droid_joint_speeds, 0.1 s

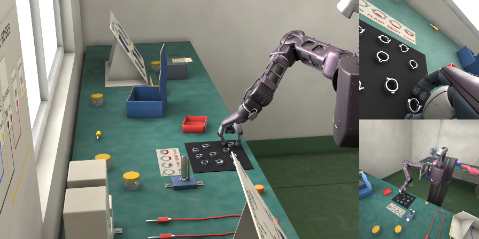R joints 101 65 -128 132 33 -67 99, 431 -233 15, 0 0 -100, 97 -22 0, 30, tips 12 18 105, 20 61 105, 6 60 105, -8 33 55, -18 33 50. Torso joints 563. Base. Camera 332 1583 819, 14 -92 -37, -99 -14 -2

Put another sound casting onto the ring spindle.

[0.00, 0.00, 0.00, 0.00, 0.00, 0.00, 0.00, 0.64, 0.008, 0.009, -0.001, 0.000, 0.000, 0.000, 0.000, 0.000, 0.000, 0.000, 0.000, 0.000, 0.000, 0.000, 0.000, 0.000, 0.000, 0.000, 0.00]
